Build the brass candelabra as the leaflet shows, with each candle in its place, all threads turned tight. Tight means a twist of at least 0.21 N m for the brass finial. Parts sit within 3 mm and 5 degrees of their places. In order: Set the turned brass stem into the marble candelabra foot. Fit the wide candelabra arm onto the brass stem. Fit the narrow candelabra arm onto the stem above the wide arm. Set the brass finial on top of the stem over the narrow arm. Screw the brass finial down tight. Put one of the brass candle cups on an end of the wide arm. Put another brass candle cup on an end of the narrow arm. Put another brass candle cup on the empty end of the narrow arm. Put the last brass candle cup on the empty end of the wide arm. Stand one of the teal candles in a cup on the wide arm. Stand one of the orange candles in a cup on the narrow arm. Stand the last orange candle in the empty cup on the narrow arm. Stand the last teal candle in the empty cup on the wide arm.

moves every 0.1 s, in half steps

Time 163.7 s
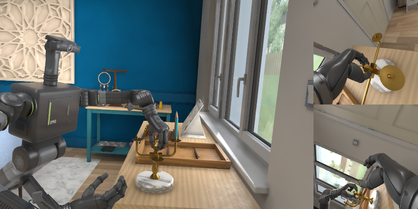C508 R472580417543458580587495450050t515514625i524579625m506579625r490540566l479539559e365566402 L505578494499600501428499570022t515473625i524436625m506436625r491460559l479460553e476536590

L499498504498596500500r499499499
L500498502500596500500r499499499l500499499
L500498502500600500500
L500498502500602500500
L499498504498594500500r500499499
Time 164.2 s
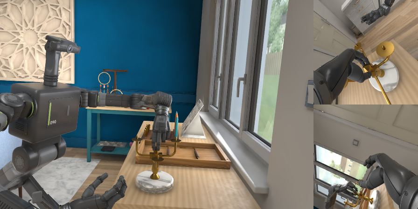C508 R472580417544458580587495450050t515514625i524579625m506579625r490540566l479539559e364566402 L505578494500600501512499599022t516473624i525436625m506437625r490459557l479459551e476542585

L497498503498582500500
L497496503498564500500
L499496504500546500500t499490498i498506499m500504499r500499499l500499500
L499496504500520498500t500496499i499503499m500502499l500499500e496488474
L499498504500494498500t500501500i501500500m500499500r500501500l500501500
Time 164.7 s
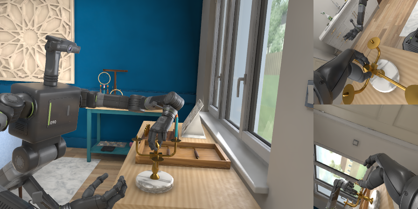C508 R472580417543458580587495450050t515514625i524579625m506579625r490540566l479539559e364565402 L505578494500600500557500582022t516473625i524435626m506437625r490458556l478458551e476542572

L499498504500466498500t500501500i501499500r500501501l500501500
L499498504500444500500t500502500i500498500m500498500
L499498504500442500500t500502500i500498500m500498500
L498498501498452500500t500503500i500497500m500497500
L498498501498462500500e503492530
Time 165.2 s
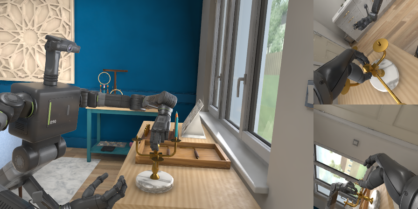C508 R472580418543458580587495450050t515514625i524579625m506579625r490540566l479539559e365565402 L505578495500600501525499597028t515476625i525433626m506434625r490459557l478459551e476543583

L498498501500466500500t500501500m500498500r500500502l501500501
L500498502500466500500i499499500m500498500r500502503l501501503
L500496502500466500500r500501506l501502504
L499498504500452500500t500499500r500501504l500501505
L499498504500430500500
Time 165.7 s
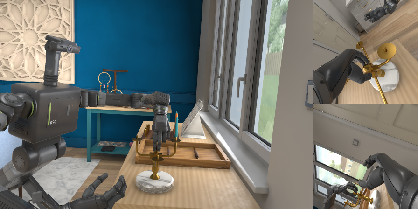C508 R472580417543458580587495450050t515514625i524579625m506579625r490540566l479539559e364566402 L505578494500600501490499599032t515477625i524430626m506430625r490460562l479461555e476540590

L497498503500412500500r500500502l500500503
L498496501498404500500r500500502l501501502e500484500
L498496500498402500500r500500502l500500502
L500498500498398500500r500500502l500500502
L500496500500396500500
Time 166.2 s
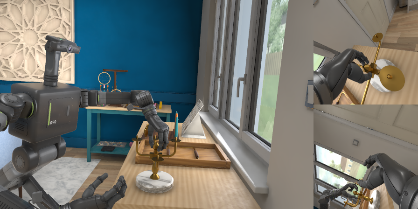C508 R472580417543458580587495450050t515514625i524579625m506579625r490540566l479539559e364566402 L505578494500600500421500562031t515476625i524430626m506430625r490460565l478461559e476536589

L500498502500394500500
L500498502500396500500e494480414
L500498502500406500500
L499496504502422500500t500495500i500505500m500504500e488482427
L497500503502444500500t500494500i500506500m500505500
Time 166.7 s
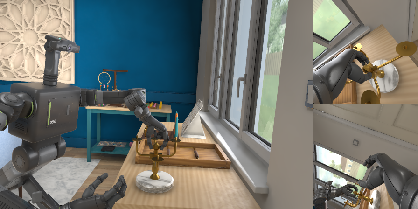C508 R472580417543458580587495450050t515514625i524579625m506579625r490540566l479539559e365565402 L505578494500600500401500485029t515475625i524431626m506431625r490460566l478461560e475532570

L499498504500464500500i500506500m500505500
L499498504500482500500t500500499i500506500m500505500
L499498504t501496499i499502499m500501499
Lt502490498i499503499m500502499r500499499l501500498
Lt502485497i499505498m500503498r500500497
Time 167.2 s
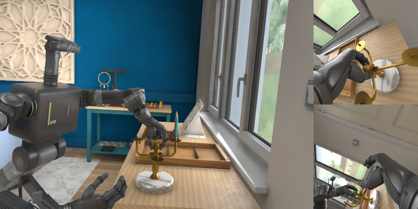C508 R472580417543458580587495450050t515514625i524579625m506579625r490540566l479539559e365566402 L505578494500600500405500469024t514474625i524436626m507435625r490460565l479461560e474532566

Li499506498l501500497
L500498502500506500500i499507498m499505498r500500497
L500498502500514500500r500500497l501500497
L500498502500534500500r500500497
L500498502500556500500m500504499r500500497l500500498
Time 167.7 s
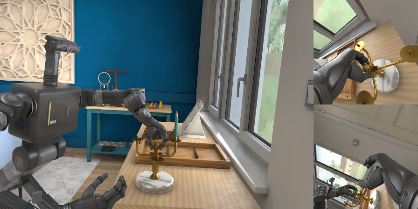C508 R472580417543458580587495450050t515514625i524579625m506579625r490540566l479539559e365566402 L505578494500600500402500479022t515473625i524436626m506436625r490460561l479461555e475532569

L500498502498580500500r500500497l500500498e510500572
L500498502498594500500
L500496502498584500500t498487497r500499498l500499498
L500496502500560500500
L501498504500542500500t495488496
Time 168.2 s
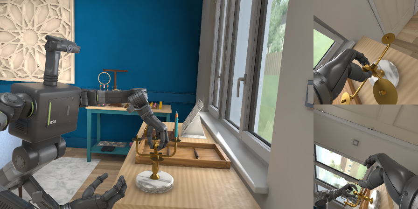C508 R472580417544458580587495450050t515514625i524579625m506579625r490540566l479539559e365566402 L505578494500600500410500543020t519471625i524437625m506436625r491460558l479460552e476533584

L501498504500536500500t494488496r499499499l500499499
L503498507498534500500
L503498507500534500500t492489497i499504499m501505498r499499499l500499499
L499498504500492500500
hold
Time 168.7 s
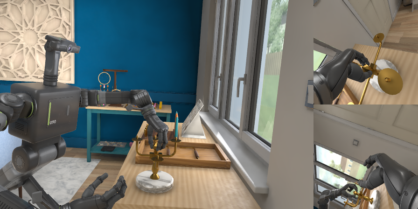C508 R472580417543458580587495450050t515514625i524579625m506579625r490540566l479539559e364566402 L505578494500600500422500562020t519471624i524437625m506435625r490459556l478459551e476535588

Lr500498499
hold
hold
L501496504500508500500t496493498i500502499m500504499
L503496505500518500500t499498500i500501500m500501500r500501500
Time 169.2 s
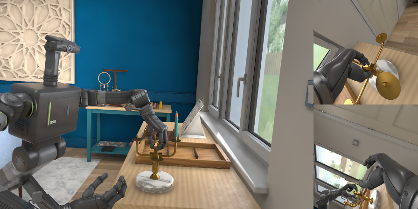C508 R472580417543458580587495450050t515514625i524579625m506579625r490540566l479539559e365566402 L505578494500600500419500558020t517471624i524438625m507435625r490457556l478459551e476535587

L504496507500524502500t500501500i500499500m500499500
L506496510500522502500t499501500i500498500m500498500
L504496507500514500500t499501500i500498500m500498500
Lt499501500i500498500m500497500
L500498502t498505499i499492500m500493500r500501502l500501501
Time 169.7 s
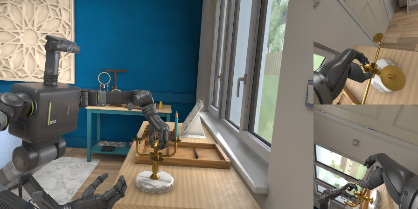C508 R472580418543458580587495450050t515514625i524579625m506579625r490540566l479539559e365566402 L505578495500600500428500569027t518476625i524434626m507432625r490458556l478459551e476536590

Lt498505499m500495500r500501504l501503503
Lt498504499l501502505
Lt499501500r500501506
L499498504t499492500i500507500m500506500r500501507l500500506
L501496506500502502500t500487500i501512500m500512500
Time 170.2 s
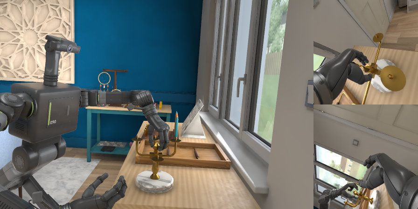C508 R472580417543458580587495450050t515514625i524579625m506579625r490540566l479539559e365566402 L506578495500600500428500569038t515480624i523427625m507427625r490460562l479461556e476536590

L500496508t500495500i500505500m500506500
L501496506t500501500i500506500m500506500
Lt500499499i499503499m499501499
Lt501489497i499508498m499506498r500500499l501500499
Lt502478494i498512496m499510496r500500497l501500497
Lt503472491i498516495m500513495
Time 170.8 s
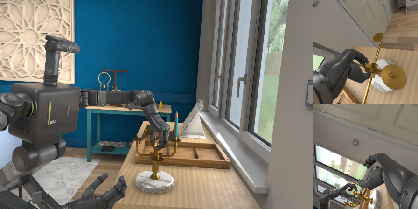C508 R472580417543458580587495450050t515514625i524579625m506579625r490540566l479539559e364566402 L506578495499600500428499570020t515472624i524435626m506438625r490460565l479461559e476536591

Lm500511495r500500497l501500497
Lt502482494i498512496m500508496r500500497l501500497
Lt502482495m499508497r500500497
Lr500500497l500500498
Lr500500497l500500498
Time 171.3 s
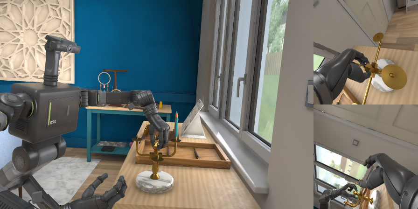C508 R472580417543458580587495450050t515514625i524579625m506579625r490540566l479539559e364566402 L506578495499600500428499570020t515471624i524435626m506438625r490460560l479461555e476536591

L500498502500502500500
L500498502500514500500r500499498l500499498
L500498502498528500500
L500498502498536500500e500504510
L500498502498538500500t500481494m500506497r499499499l500499499
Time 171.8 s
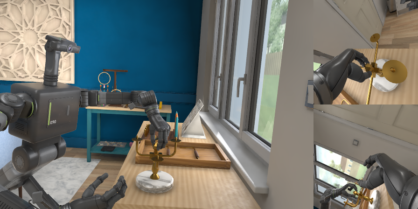C508 R472580418543458580587495450050t515514625i524579625m506579625r490540566l479539559e365566402 L506578495499600500440500580019t517472624i524435626m506440625r491460558l479460552e476537592

L498498501500538500500t499479493i498514496m500507497
L498498501500538500500t498476491i498516495m500507496l500499499
L498496500500540500500t498474490i498517494m500508496r500499499l500499499
L498496500498538500500
L498496501498530500500r500498499
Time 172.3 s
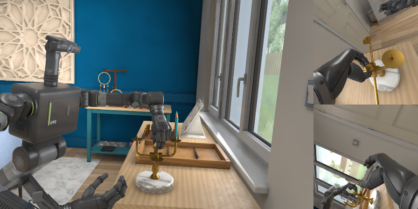C508 R472580417543458580587495450050t515514625i524579625m506579625r490540566l479539559e364566402 L506578495499600500468500595019t518471624i523434626m506440624r490458556l478459551e476540592

L496496501500520500500t497475490
L496496501500514500500
L496496501500514500500
L496496501500514500500t495475491
L496496501500514500500
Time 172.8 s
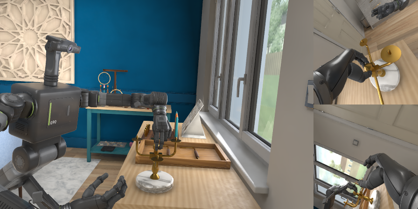C508 R472580417543458580587495450050t515514625i524579625m506579625r490540566l479539559e364566402 L506578495500600500481500598018t519471624i523434626m506440624r490457556l478458551e476541591

L496496501500514500500
L496496501500514500500
L496496501500514500500t494475490m500507497
L498498501500498500500
hold
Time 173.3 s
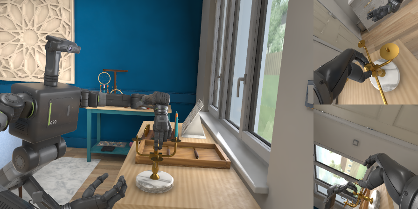C508 R472580417543458580587495450050t515514625i524579625m506579625r490540566l479539559e364566402 L506578495500600500490500600019t518471624i523434626m506441624r490457556l478458551e476542590

hold
Lt494475490
hold
L497496503500502500500
L498496501500506500500
L498496501500510500500
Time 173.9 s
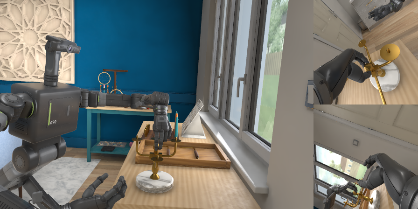C508 R472580417544458580587495450050t515514625i524579625m506579625r490540566l479539559e364566402 L506578495499600500488500599019t516471624i523434626m506441624r490457556l478458551e476542590

L498496501500514500500
L498496501500514500500t494475490
L498496501500510500500
hold
hold
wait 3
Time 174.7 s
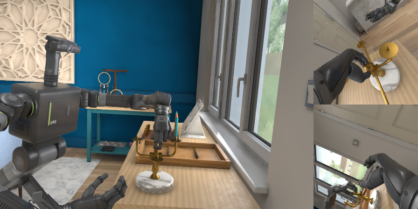C508 R472580417543458580587495450050t515514625i524579625m506579625r490540566l479539559e364566402 L506578495499600500495500600018t515471624i523434626m506441624r490457556l478458551e476542588

hold
hold
hold
Lt507484495i498519494m500507498
Lt514486496i498516495m499508496
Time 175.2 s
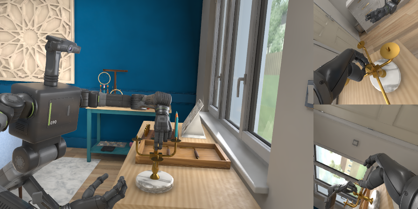C508 R472580417544458580587495450050t515514625i524579625m506579625r490540566l479539559e364566402 L507578494500600500495500600000t504455618i524438625m506445623r490457556l478458551e476542588

L494496509t513490498
Lt513489497i498516495m499508496
L497498503500500500500t513489497
Lt513488496m500509496
Li496518494
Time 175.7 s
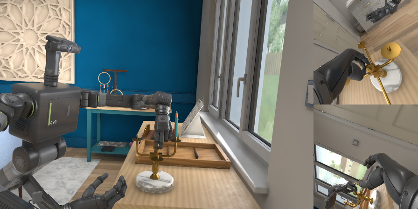C508 R472580417543458580587495450050t515514625i524579625m506579625r490540566l479539559e364565402 L507578494500600500495500600000t505455619i525438626m506445623r490457556l478458551e476542588

hold
Lt512487496m499510496
Lt511492498i498513495m500505497r500500501l500500501
Lt508507502i499501498m500494500r500503503l501502503
Lt505521504i500490499m501482501r500502508l501502505
Lt505525505i500487500m500481502r500502508l501502507
Lt507526505i500487500
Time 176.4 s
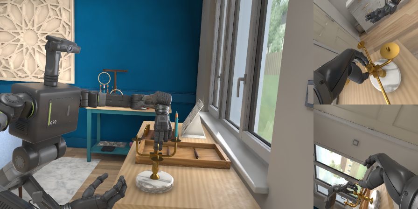C508 R472580418543458580587495450050t515514625i524579625m506579625r490540566l479539559e364566402 L507577494500600500496500600032t509475623i524428625m506429625r490460564l479461557e476542588

Lt510516502i500494500l500500504
Lt506504501i500499500r500500502
Lt503498500r500500501
hold
hold
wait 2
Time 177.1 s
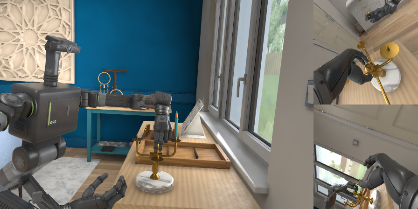C508 R472580417543458580587495450050t515514625i524579625m506579625r490540566l479539559e364566402 L507578494500600500495500600041t515482625i524425626m506426626r490460566l478461560e476543588

hold
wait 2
L490496508500492500500t500499500i500501500m500501500
L485496513500480500500t500494499i500503499m500503499r500500499l500500499
L487496511500458498500t500498500i500502500m500501500r500500501l501500500
L492498506500436498500t500496500i500502500m500502500r500500499
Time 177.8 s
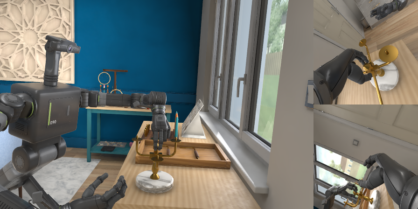C508 R472580417543458580587495450050t515514625i524579625m506579625r490540566l479539559e364566402 L505577495500600500481500598036t515478624i524428625m506428625r490460566l479461559e476541591

L496500501500418500500t500501500i500499500m500499500r500500501e501490506
L498498501500408500500
L500498500498410500500i500499500m500499500
L500494500498416500500
L499496504498432500500
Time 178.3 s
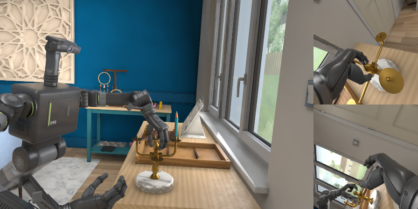C508 R472580417543458580587495450050t515514625i524579625m506579625r490540566l479539559e364566402 L505578495500600500421500562037t515479624i524427625m506427625r490460566l479461560e476538589

L500498508500450500500
L502498509500472500500
hold
hold
L498498501
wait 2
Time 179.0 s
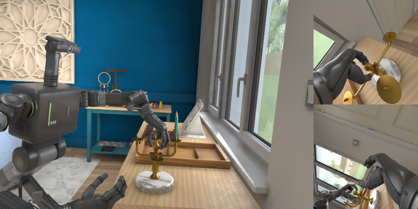C508 R472580417543458580587495450050t515514625i524579625m506579625r490540566l479539559e364566402 L505577496500600500409500541037t515479624i524427625m506427625r490460566l479461560e476537586

L500498498i500501500m500501500
L503498497t500496500i500505500m500505500
L503498497
Lt500496500i500505500m500505500
Lt500497500i500505500m500505500
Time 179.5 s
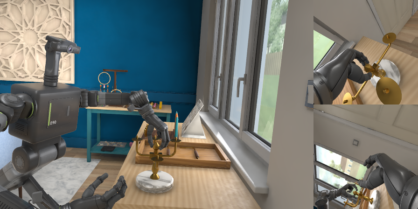C508 R472580417543458580587495450050t515514625i524579625m506579625r490540566l479539559e364566402 L506578495500600500409500542029t515476624i524432625m506432625r490460566l479461560e476537585

L499498504t500497500i500505500m500505500
Lt500501500i500505500m500505500
Li499500500m500505500
Lm500505500
Li500499500m500505500
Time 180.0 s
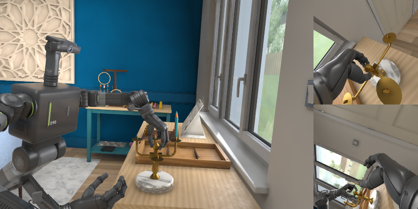C508 R472580417543458580587495450050t515514625i524579625m506579625r490540566l479539559e364566402 L506578495500600500409500542024t515476624i523434626m506439626r490460566l479461560e476537585

Lt500495499i500504499m500502499r500500499
Lt501487497i500508498m500505497r500500497l500500498
hold
Lt501487497i499508498m499507497r500500497l500500497
Lt501485496i498509497m499508496r500500497
Lt501483496i498510497r500500497l501500498
Li498511497m500509496r500500497l501499498
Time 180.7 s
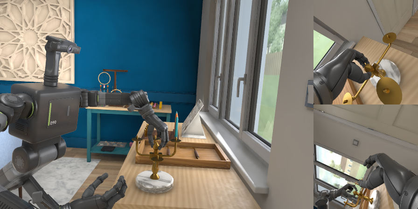C508 R472580417543458580587495450050t515514625i524579625m506579625r490540566l479539559e364566402 L506578495500600500409500542020t515473624i524436625m506440625r490460562l479461556e477537585

Lt502483495r500500497l501499498
Ll500500498
L500498502500506500500r500499497l500500498
L500498502500520500500
L500498502500532500500m499508497l500499498
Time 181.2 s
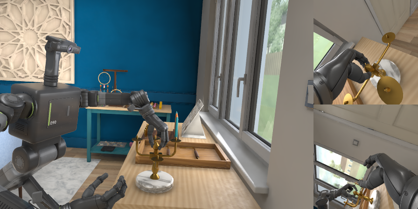C508 R472580417543458580587495450050t515514625i524579625m506579625r490540566l479539559e364566402 L506578495500600500411500546020t516473624i524436625m506441625r490459558l479460553e476538586

L500498502500538500500
L500498502500538500500t500481495r499499499
L498498500500538500500t498479494i499513496m500507497l500499499
L498498500498538501500t497476492i499515495m500508496
L498498500498540501500t496475491r500499499
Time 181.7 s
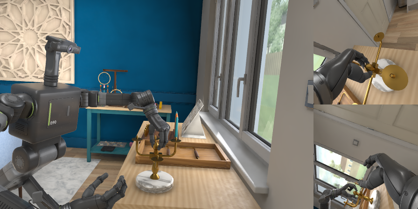C508 R472580418543458580587495450050t515514625i524579625m506579625r490540566l479539559e364566402 L506578495500600500430500572018t520473624i523436626m505443624r490458557l478458551e476540590

L498498500498534500500i498516494
L496496499500526500500t494475491m500506497r500499499
L496496499500518500500
L496496499500516500500t492475491m500505497
L496496499500514500500
